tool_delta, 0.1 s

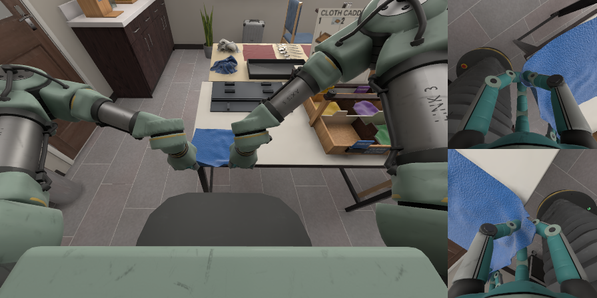R 61 491 287, 0 98 22, -1 22 -98, 0, tips 0 -10 145, 5 4 143, -5 2 143. L -128 491 281, 0 98 21, 1 -21 98, 0, tips 0 9 145, 5 -3 144, -6 -4 145. Base. Head 0 54. Camera 527, 0 81 58, 100 0 0

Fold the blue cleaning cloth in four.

R501502493491500500510t500517489i481488485m519490486 L500494492509500500515t500481489i479512483m523513482 B500500500
